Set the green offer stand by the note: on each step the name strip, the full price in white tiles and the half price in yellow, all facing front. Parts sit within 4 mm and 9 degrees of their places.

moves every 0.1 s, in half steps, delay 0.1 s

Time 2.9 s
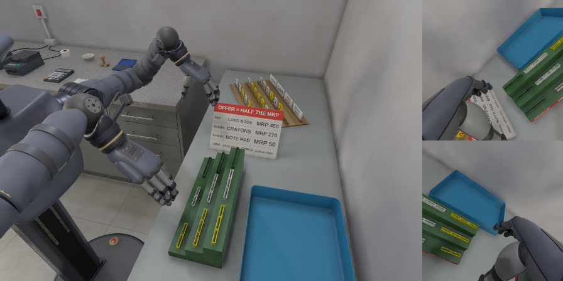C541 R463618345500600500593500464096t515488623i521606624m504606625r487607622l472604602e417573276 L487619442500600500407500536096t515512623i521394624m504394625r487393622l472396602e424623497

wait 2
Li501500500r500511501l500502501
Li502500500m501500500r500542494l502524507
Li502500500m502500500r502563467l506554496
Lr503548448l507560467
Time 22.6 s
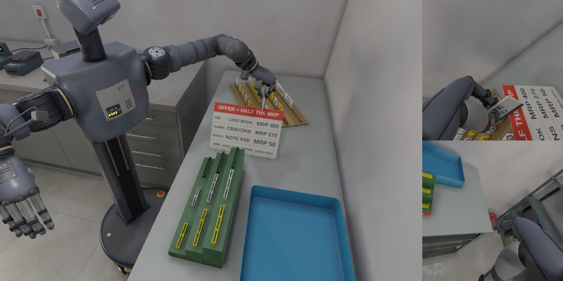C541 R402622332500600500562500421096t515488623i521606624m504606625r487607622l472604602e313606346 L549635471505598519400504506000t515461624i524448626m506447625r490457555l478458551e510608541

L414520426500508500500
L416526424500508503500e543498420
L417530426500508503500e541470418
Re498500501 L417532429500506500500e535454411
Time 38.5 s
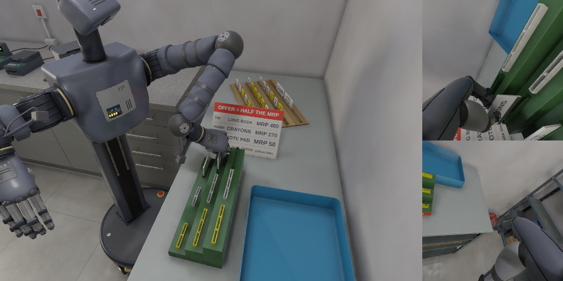C541 R402622332500600500562500421096t515488623i521606624m504606625r487607622l472604602e313607346 L506664421517587547403505525000t516461624i524447626m507447625r490457556l478458551e514579458

hold
hold
L502500499
hold
hold
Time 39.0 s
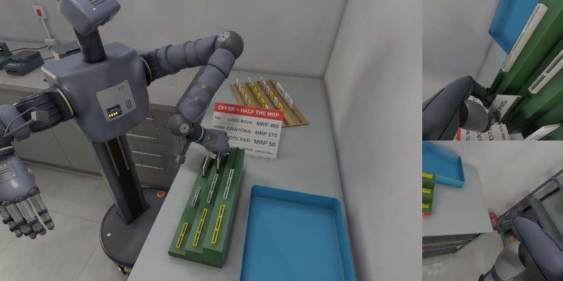C541 R402622332500600500562500421096t515488623i521606624m504606625r487607622l472604602e313607346 L506665420517587547403505525000t516461624i524447626m507447625r490457556l478458551e514579458

L501500502
Li498508497
hold
L500500500500502500500
L500502500500504500500
L500504500501506502500
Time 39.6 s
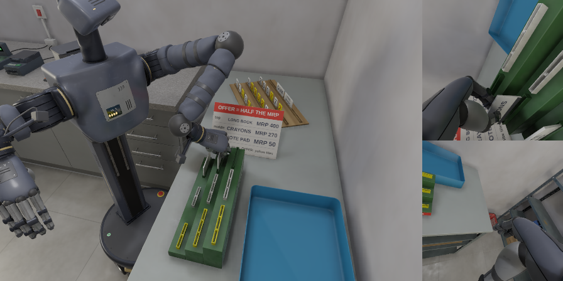C541 R402622332500600500562500421096t515488623i521606624m504606625r487607622l472604602e313607346 L506665421517587547403505526000t516462624i524447626m507447625r490457556l478458551e514579458

L502506499501508502500
L502506499500506500500
L501504502
L500504500
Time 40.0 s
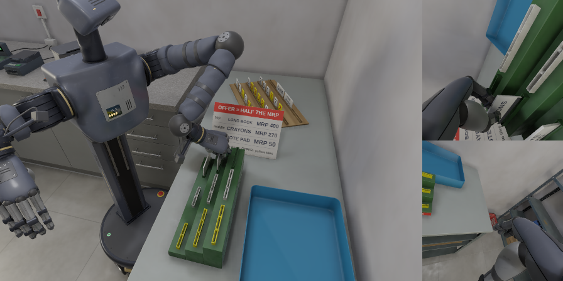C541 R402622332500600500562500421096t515488623i521606624m504606625r487607622l472604602e313607346 L507666420519587547405504530000t516462624i524447626m507447625r490457556l478458551e514579458

L500508500
L500510500
L500512500
L500512500
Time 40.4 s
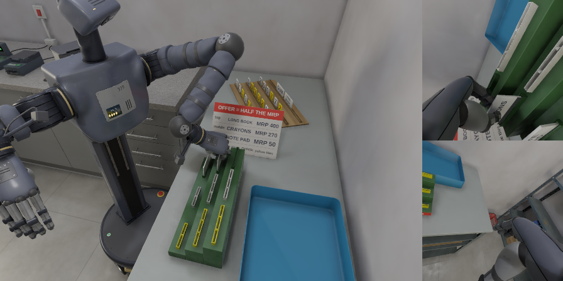C541 R402622332500600500562500421096t515488623i521606624m504606625r487607622l472604602e313607346 L507667420519586547405504530000t516461624i524447626m507447625r490457556l478458551e514580458

L500512500
hold
hold
hold
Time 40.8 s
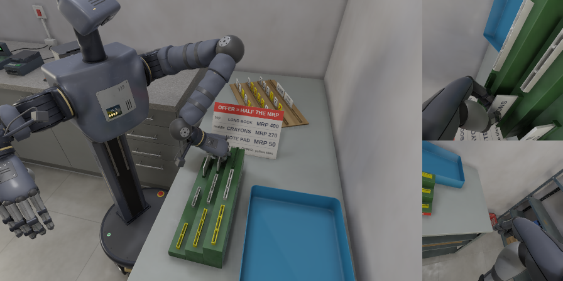C541 R402622332500600500562500421096t515488623i521606624m504606625r487607622l472604602e313607346 L507670420519587546405504530000t516462624i524447626m507447625r490457556l478458551e514582457

L498502501t501492497i499504498m499504498
L500504500t500499500i500501500m500501500
Lt500501500i500499500m500499500
Lt500503500i500498500m500497500
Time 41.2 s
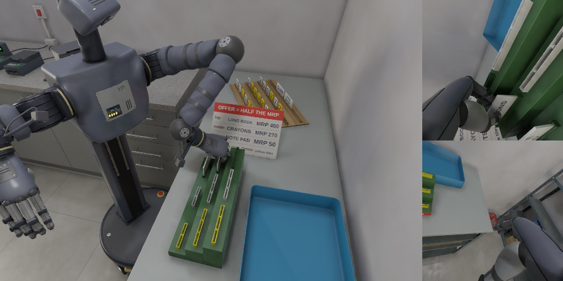C541 R402622332500600500562500421096t515488623i521606624m504606625r487607622l472604602e313607346 L507670420519587546405505530001t515463624i525446626m507447626r490457556l478458551e514582457

Lt500503500i500496500m500496500
Lt500506500i500492500m500492500r500501502l500501501
Lt500504500i499493500r500502504l500501504
Lt500502500m500494500r500503505l500501503
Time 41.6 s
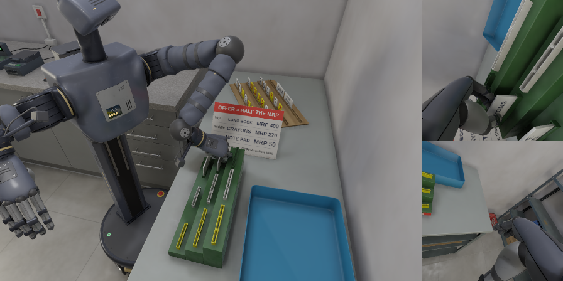C541 R402622332500600500562500421096t515488623i521606624m504606625r487607622l472604602e313607346 L507670420519587546405504530011t515468624i524441625m507441625r490458557l478459552e514582457

L501496502r500501506l501501505
L503472500i500496500m499497500l500500503
L504442502m499499500r500500504l500500503e494460524
L504414507496498501500i500499500m500501500e492440543
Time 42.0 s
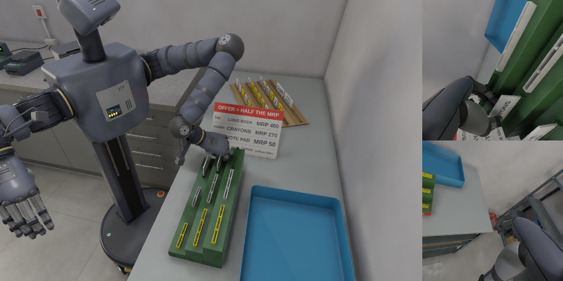C541 R402622332500600500562500421096t515488623i521606624m504606625r487607622l472604602e313607346 L507666420519587546405504530016t515469624i524437625m506436625r490459564l478460557e514581458

L507398515493494501500i500501500
L520396530491492502500r500500501l501500501
L535410549491490502500
L553436570493490501500
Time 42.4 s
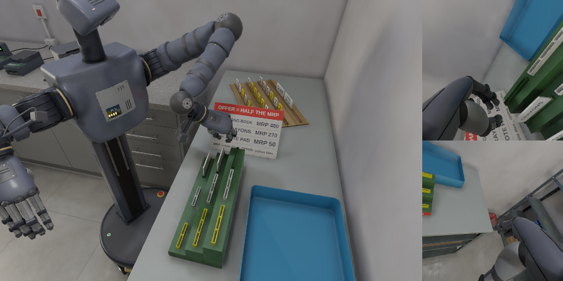C541 R402622332500600500562500421096t515488623i521606624m504606625r487607622l472604602e313607346 L510646425516589542404505526016t515469624i524438625m506438625r490460566l479460558e514569471

L564462582493492501500l500501501e510500630
L569480591490492501500e506516638
L567486593490492501500
L567490593492492499500
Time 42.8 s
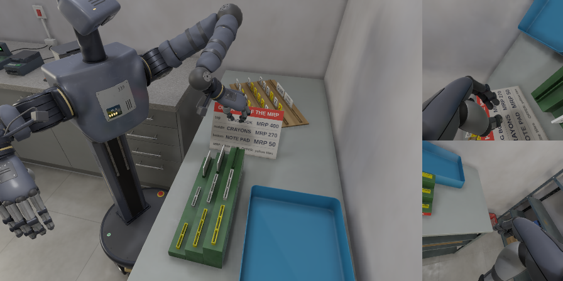C541 R402622332500600500562500421096t515488623i521606624m504606625r487607622l472604602e313607346 L523638442513592537402506519016t515469624i524438625m506438625r490460566l479461559e516568499

L567494593493492501500
L568498594493490501500e480586626
L570500593492490499500e474604616
L570504593492492499500e465608602
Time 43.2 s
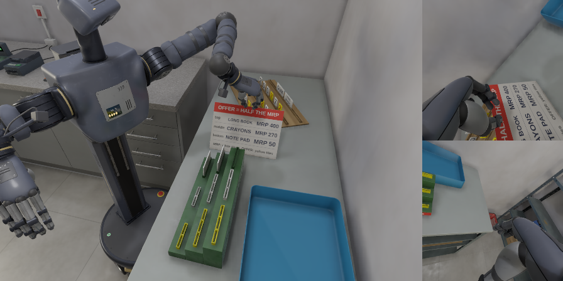C541 R402622332500600500562500421096t515488623i521606624m504606625r487607622l472604602e313607346 L537637462510594532401506513016t515469624i524438625m506438625r490460566l479461559e513582527

L568506594490492501500e457602588
L567510593490492501500
L567512593492492499500
L567514593492490499500
